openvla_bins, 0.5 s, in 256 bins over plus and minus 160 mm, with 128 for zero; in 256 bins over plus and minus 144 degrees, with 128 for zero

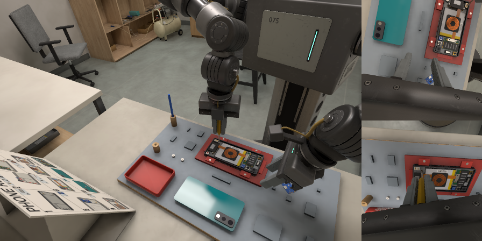R 120 28 655, 11 75 65, 96 10 -28, 14. L 214 131 507, -30 53 79, 54 -59 60, 42. Camera 552, -10 -75 -65

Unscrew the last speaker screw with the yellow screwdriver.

130 129 127 134 171 165 0 128 128 128 128 128 128 97
